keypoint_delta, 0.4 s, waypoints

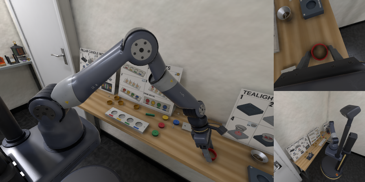R 331 517 346, 42 86 -29, -54 -2 -84, 65. Base. Camera 535, 1 51 86, 100 -1 0

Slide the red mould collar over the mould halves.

R500500500472498457528500544
